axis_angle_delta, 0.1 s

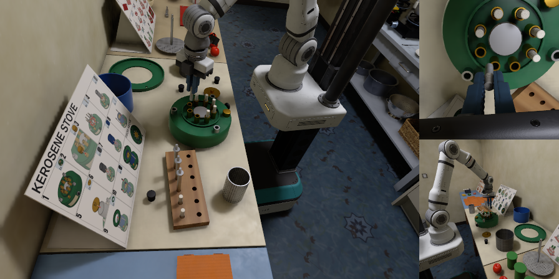R 501 147 177, 0 1 -100, -67 74 1, 10. Base. Camera 683 846 722, -25 -63 -73, -96 23 13

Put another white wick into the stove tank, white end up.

position: 0.0 -1.7 -1.4; rotation: -1.00 0.04 -0.02 0.4; gripper: 0.0
